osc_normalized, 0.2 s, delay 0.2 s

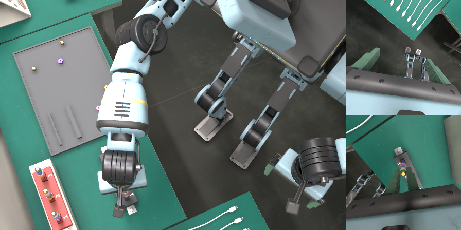R 656 -31 901, 0 0 -100, 78 -63 0, 17. L 426 284 1056, 0 0 -100, 0 -100 0, 110. Base. Camera 833 216 2099, -32 -22 -92, -64 76 4

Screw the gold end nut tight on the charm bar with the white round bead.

[-0.001, -0.001, -0.002, -0.009, -0.010, 0.659, 0.68, 0.000, 0.000, 0.000, 0.000, 0.000, 0.000, -1.00, 0.000, 0.000, 0.000]
